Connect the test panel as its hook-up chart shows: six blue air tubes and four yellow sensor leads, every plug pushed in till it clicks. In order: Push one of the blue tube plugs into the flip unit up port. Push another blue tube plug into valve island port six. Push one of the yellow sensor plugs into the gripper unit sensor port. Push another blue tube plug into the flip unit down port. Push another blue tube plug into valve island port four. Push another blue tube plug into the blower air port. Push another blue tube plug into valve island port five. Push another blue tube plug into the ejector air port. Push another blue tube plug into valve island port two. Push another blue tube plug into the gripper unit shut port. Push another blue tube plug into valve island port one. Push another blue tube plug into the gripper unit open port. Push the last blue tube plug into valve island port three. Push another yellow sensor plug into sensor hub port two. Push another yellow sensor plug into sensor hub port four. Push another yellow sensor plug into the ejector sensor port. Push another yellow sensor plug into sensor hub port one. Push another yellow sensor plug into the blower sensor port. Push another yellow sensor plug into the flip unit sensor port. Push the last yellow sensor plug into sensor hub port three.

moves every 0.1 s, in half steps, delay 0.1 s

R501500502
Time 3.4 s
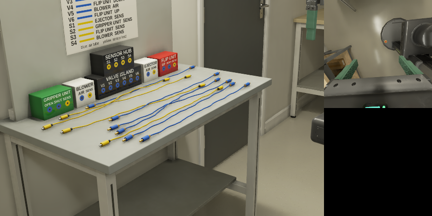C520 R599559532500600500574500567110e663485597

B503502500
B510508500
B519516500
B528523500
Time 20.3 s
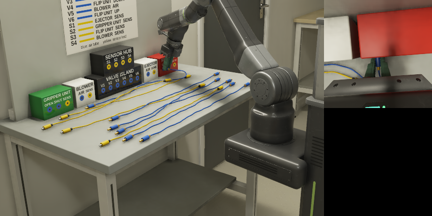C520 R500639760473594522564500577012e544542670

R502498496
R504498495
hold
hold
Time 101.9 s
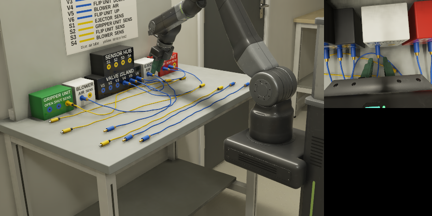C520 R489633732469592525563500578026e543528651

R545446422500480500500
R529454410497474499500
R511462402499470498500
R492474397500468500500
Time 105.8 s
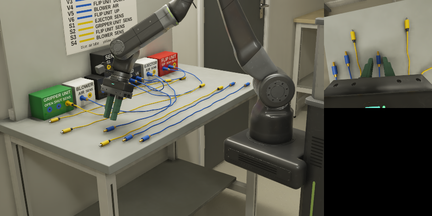C520 R449637599471592472430500571026e533520601

R503540501
R503534501
R503524501
R503512501
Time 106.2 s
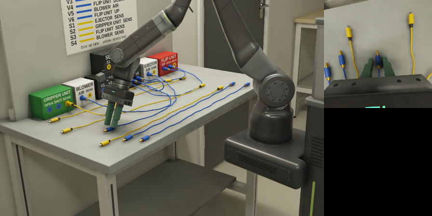C520 R449644599471592472430500572026e528523601

R502504499
hold
hold
R503498501500502500474
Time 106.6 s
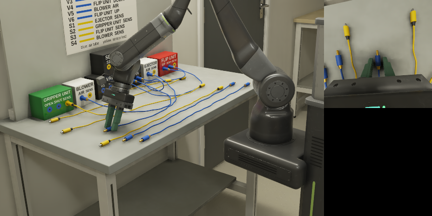C520 R449646599471592472430500571026e527523601

hold
hold
hold
hold
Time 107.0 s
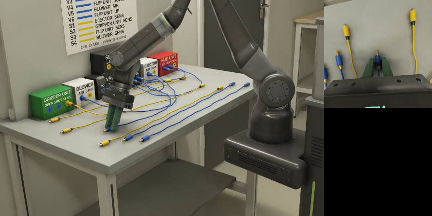C520 R449646599471592472431500572013e527523601

hold
R501494502
R502476503
R504454507
R506430519501508502500
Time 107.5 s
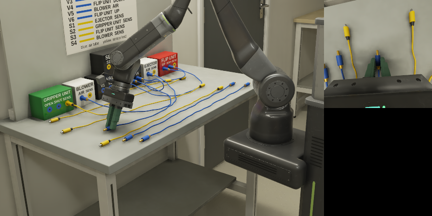C520 R449645600471592472431500572013e528523601

R509418536500516500500
R513428552500526500500
R513448564500534500500
R514468570500538500500
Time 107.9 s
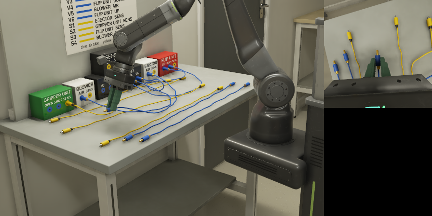C520 R450629607468592476439500579013e539516603

R516478576500538500500
R517488578501538502500
R518494580501540502500
R518498580500540500500
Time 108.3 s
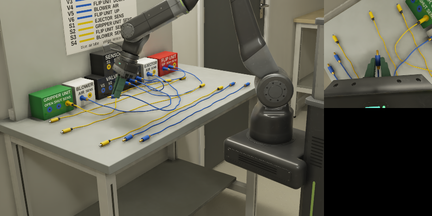C520 R453624623462591485464500593013e545514606

R518500580500538500500
R518500580502538499500
R518498580502538499500
R517498578500538500500
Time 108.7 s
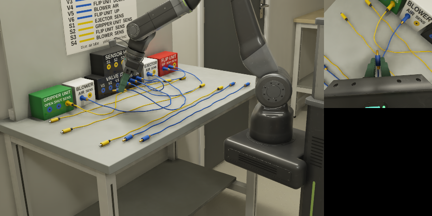C520 R456624640460591497492500600013e546514610

R517498578501538502500
R515500579501538502500
R515504579502538499500
R513508580502540499500
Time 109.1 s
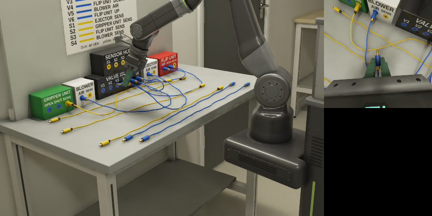C520 R460624657460591508520500598013e546514614

R508514578500540500500
R499526572500538500500
R488540564503536501500
R471552553503532501500
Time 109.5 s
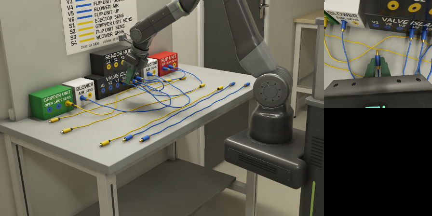C520 R461628674465592519548500588013e541518620

R457554545501526502500
R455538539500516500500
R465516531
R482502517
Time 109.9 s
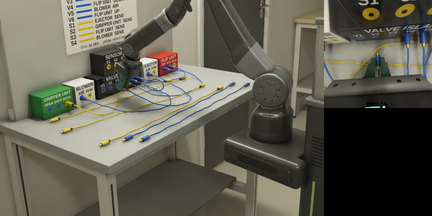C520 R452639684469592526564500577013e528527626

hold
R502498499501500502500
hold
R502498499
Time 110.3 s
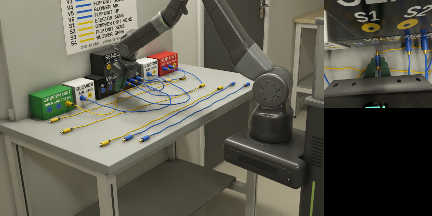C520 R450639687469591526564500577013e526528628

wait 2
R492496507499498498500
R484496512
R481498515497500499500
R486498515
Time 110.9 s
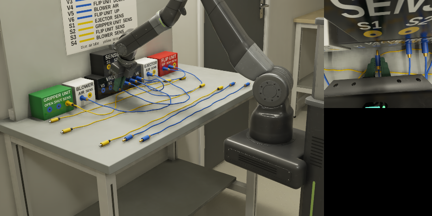C520 R448639688469592526563500577013e525530629

R486498515500500500500
R483498514
R480498518
R480498518
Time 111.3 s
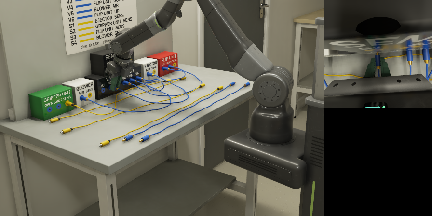C520 R444639691470592525564500577013e522532630

hold
hold
R496498505
R503498498
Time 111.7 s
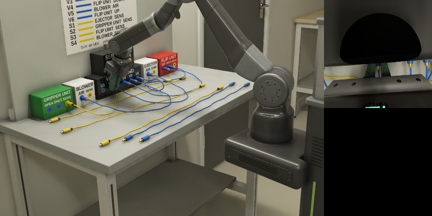C520 R443639691471593524564500577013e521534631

R505498497
hold
hold
R503496498500500500513
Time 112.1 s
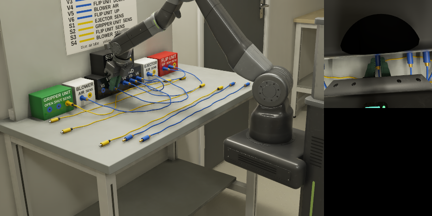C520 R443639691470592525563500577013e522532631

hold
hold
hold
R505496497
R515486489
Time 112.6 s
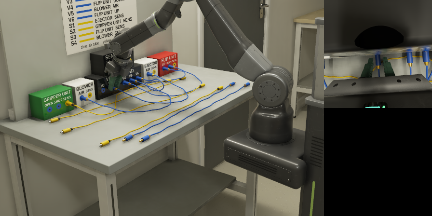C520 R444639691470592525563500577026e522532631

R526468476
R539452455500496500500
R548444438500488500500
R548446427500478500500
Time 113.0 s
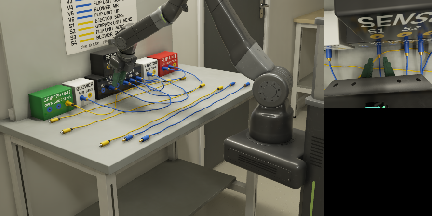C520 R450632684469592524562500579026e528527627

R542456421500468500500
R533468417500462500500
R528478415500460500500
R523486411500460500500
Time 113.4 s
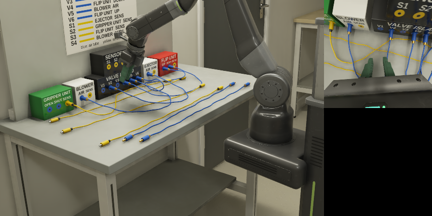C520 R458623667464592517541500591026e542517617

R519492409500462500500
R515496409500462500500
R513498410497460499500
R513498410497460499500
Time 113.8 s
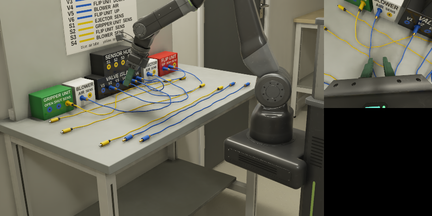C520 R462622648460592506513499599026e550512611

R515498409500462500500
R514500407500462500500
R512500408498462501500
R513500410498460501500
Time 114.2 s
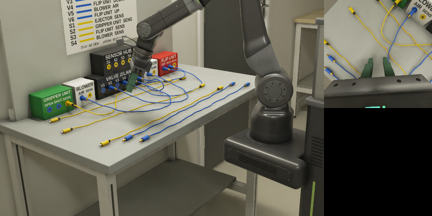C520 R464622628460592495485499599026e555510606

R513498410500460500500
R513498410499462498500
R513500410497462499500
R513500410498462501500
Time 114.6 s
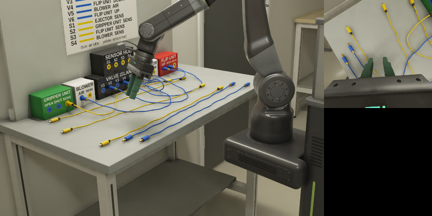C520 R467622608464592483457499590026e558509601

R513500410498460501500
R511506409498460501500
R506518414497462499500
R497540426499468498500
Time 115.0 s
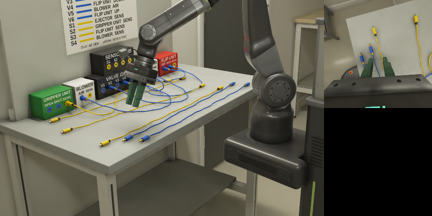C520 R469623589470591473433499574026e559509598

R487558441500474500500
R482558469498484501500
R486546496
R493526508
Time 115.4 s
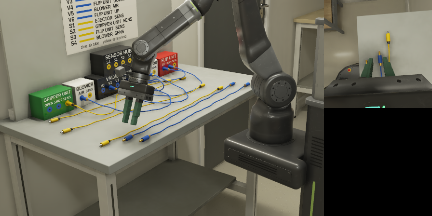C520 R466635578475591468422500562026e548513593

R499508503500500500500
hold
hold
R503516501
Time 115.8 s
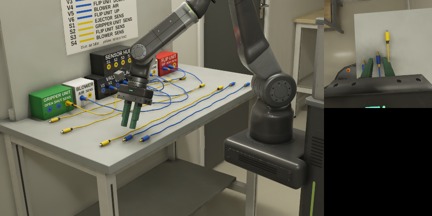C520 R466637579475591468422500562026e544514593

R503534501
R501540502
R501536502
R501524502
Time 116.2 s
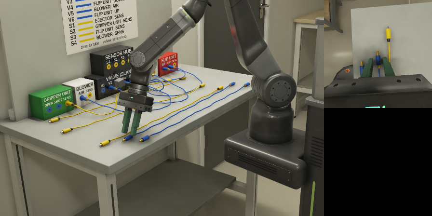C520 R466644579475591468422500562026e540516593

R503512501
hold
R502500499
R500500500500500500474
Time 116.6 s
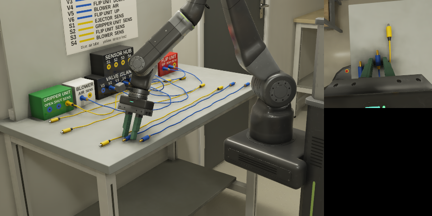C520 R466646579475591468422500562026e537518592

hold
hold
R503498501
hold
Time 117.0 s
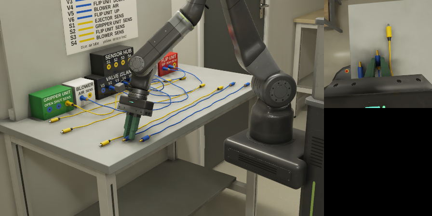C520 R466646579475592468422500562013e537518592

hold
R501496502
R501478502
R498456504
R489434513500508500500
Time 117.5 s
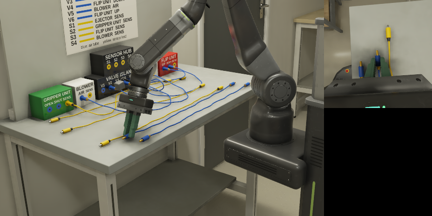C520 R466643579475591468422500562012e538517593

R479424523500518500500
R471432530500528500500
R466450533500536500500
R462466538501538502500
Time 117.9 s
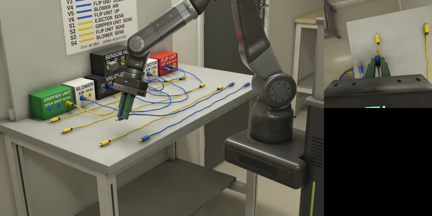C520 R460629584471592473432500574012e547513595

R459476542501538502500
R456484543500538500500
R456490543500538500500
R457494545501538502500
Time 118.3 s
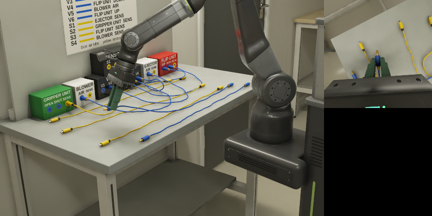C520 R451625593464592482456500590012e546514596

R457498545501536502500
R457498545501536502500
R457500545501538502500
R455498546499538503500
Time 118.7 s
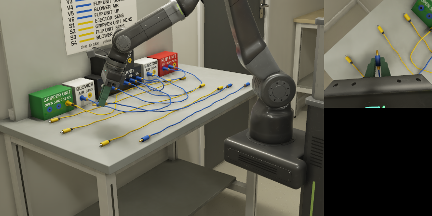C520 R441624602460592493482500598012e540516596

R455498546500538500500
R456500543500538500500
R457502542501538502500
R457504545501538502500
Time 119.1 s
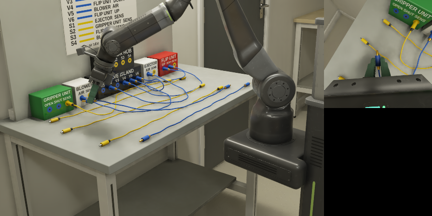C520 R431625612460592504510500599012e532520597

R457506545501536502500
R457514542500536500500
R458518540500538500500
R462528538501538502500
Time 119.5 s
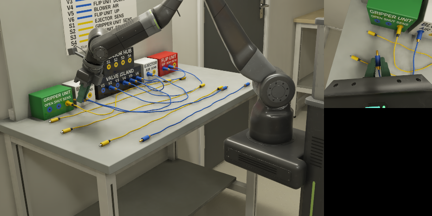C520 R421627621463592515537500593012e523526598

R464536534501536502500
R462544535500534500500
R457546538500528500500
R459532537501516502500
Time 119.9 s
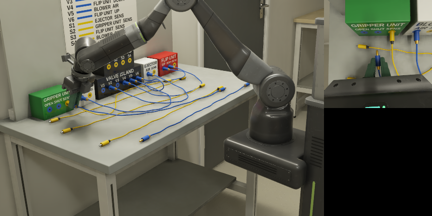C520 R412636629468592525560499580012e512536600

R467512530
R484500516
hold
R502496499
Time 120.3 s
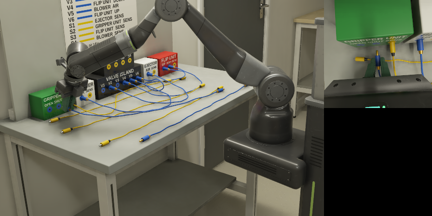C520 R406639634469591526564500577012e505543602

hold
hold
hold
R495498507499500498500
R486498515
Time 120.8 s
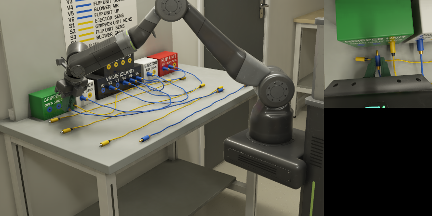C520 R406639634469591526564500577012e505543602

R482498517
R483498514
R485496513
R486498515
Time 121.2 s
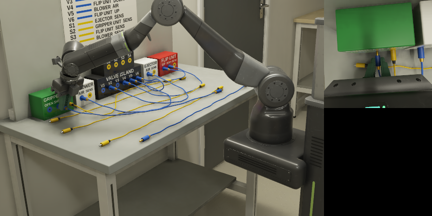C520 R402639638470592526564499577012e502547604

R482498517
R482498517499500503500
R484498516
R490498510
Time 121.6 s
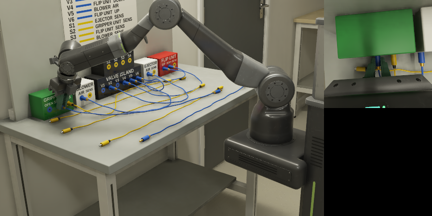C520 R400639639471592525564500577012e500550605

R498498504502500503500
R505498497
R507498496
hold
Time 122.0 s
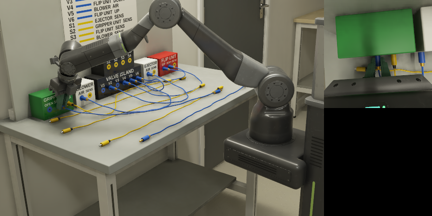C520 R400639639469592525564500577012e500549605

hold
R506498499500500500514
hold
hold
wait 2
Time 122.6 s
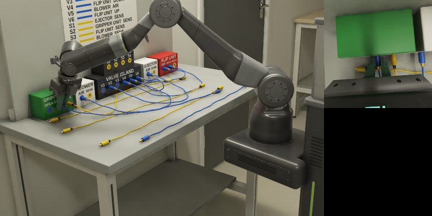C520 R400639639469592526564500577023e501548605

hold
R509490495
R522476485
R543460478500502500500
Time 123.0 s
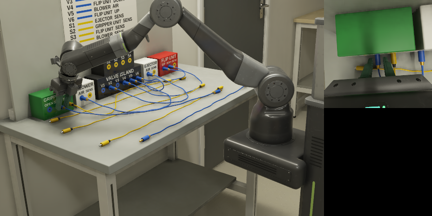C520 R401639639469592525564500577026e501548604

R566450474500504500500
R584448482500512500500
R597454493500522500500
R603466508500528500500
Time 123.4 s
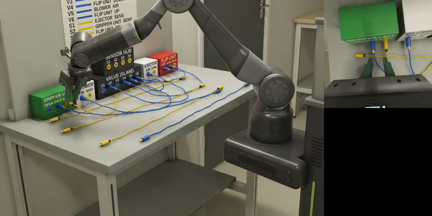C520 R413629634470592527567500574026e512535602

R605478523500534500500
R605488535499538498500
R605496539499540498500
R604498542502540499500
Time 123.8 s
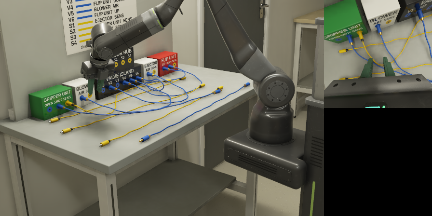C520 R435624638477592533583501556026e526524602

R604498545502538499500
R604498545500538500500
R603500543500538500500
R603500543499538498500
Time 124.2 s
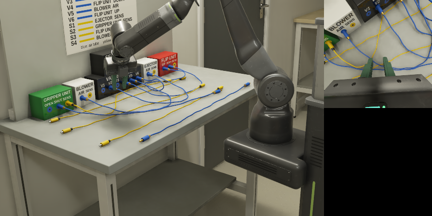C520 R457624648487592538595501530026e537518605

R603498543501540497500
R603498543502540499500
R603498543500538500500
R603498543500538500500
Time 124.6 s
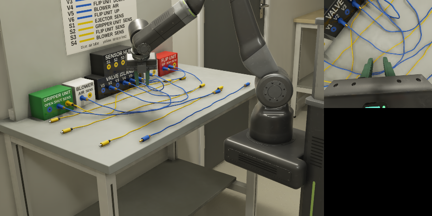C520 R479624657499591540600500502026e546514607

R603498543502538499500
R603500543502538499500
R603500543500538500500
R600498542500538500500
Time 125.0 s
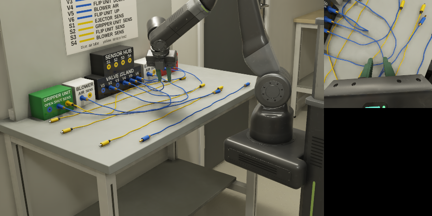C520 R500624667510591539596501474026e555511610

R600498542501538497500
R602498541501538497500
R603500543500538500500
R603502543500538500500
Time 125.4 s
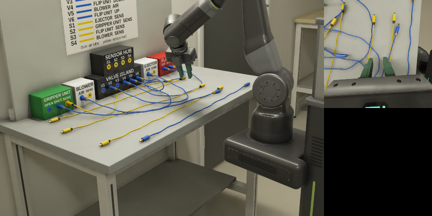C520 R522624676521591534585500448026e562509613

R600508542502536499500
R593522539501532497500
R585538537501524497500
R564546528502514499500
